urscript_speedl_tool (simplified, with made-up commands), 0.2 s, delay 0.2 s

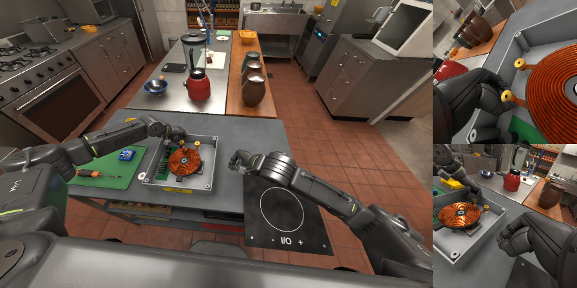R 58 471 266, -44 90 -2, -6 -1 100, 0, tips 13 35 102, 20 41 105, 5 40 104, -8 35 51, -18 34 46. L -176 565 457, -2 100 -1, -68 -2 -73, 16, tips 12 -25 104, 20 -55 105, 5 -53 104, -8 -35 47, -18 -35 43. Base. Head 6 52. Camera 623, 0 78 62, 100 0 0

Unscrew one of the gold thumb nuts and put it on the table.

right: speedl(in_tool([0.000, 0.000, 0.000, 0.00, 0.00, 0.00]), a=5)
right: rq_move(255)
right: set_thumb([0.000, 0.000, 0.000])
right: set_index([0.000, 0.000, 0.000])
right: set_middle([0.000, 0.000, 0.000])
right: set_ring([0.000, 0.000, 0.000])
right: set_little([0.000, 0.000, 0.000])
left: speedl(in_tool([0.001, -0.001, -0.003, -0.01, 0.00, -1.50]), a=5)
left: rq_move(251)
left: set_thumb([0.000, 0.000, 0.000])
left: set_index([0.000, 0.000, 0.000])
left: set_middle([-0.001, 0.005, -0.005])
left: set_ring([0.000, 0.000, 0.000])
left: set_little([0.000, 0.000, 0.000])
set_base([0.000, 0.000, 0.00])
set_head([0.00, 0.00])
